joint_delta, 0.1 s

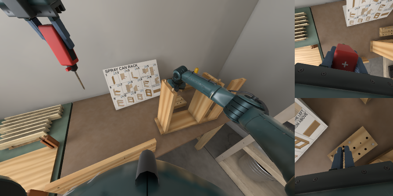R joints 71 21 -69 56 53 -73 40, 676 -187 122, 38 -4 -92, -10 -99 0, 6. L joints 140 49 -105 94 -67 101 -136, 447 263 492, 26 0 -97, 1 -100 0, 42. Torso joints 415. Base. Head 0 42. Camera 113 0 569, 74 0 -67, 0 -100 0

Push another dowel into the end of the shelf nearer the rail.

R543542502567534440510494 L501499501499501501500490 B500500500
